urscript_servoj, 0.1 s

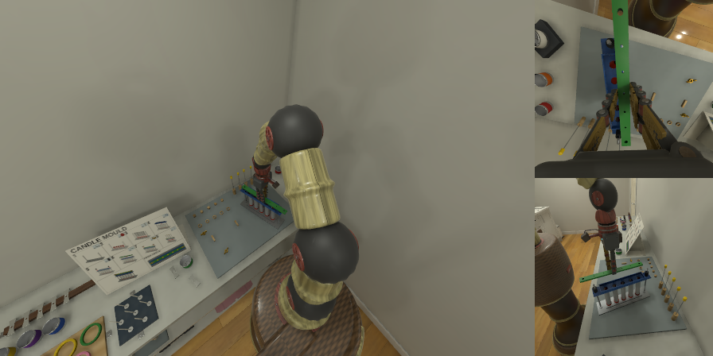R joints 21 9 37 99 0 35 -37, 498 -175 251, -1 0 -100, -29 96 0, 23. Torso joints 429. Base. Camera 40 142 1057, 52 -39 -76, -60 -80 0
servoj([0.3583, 0.1567, 0.6484, 1.7276, -0.0052, 0.6107, -0.6499])
rq_move(210)
set_torso([0.429])
set_base([0.000, 0.000, 0.0000])

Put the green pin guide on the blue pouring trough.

servoj([0.3577, 0.1599, 0.6467, 1.7234, -0.0052, 0.6133, -0.6494])
rq_move(224)
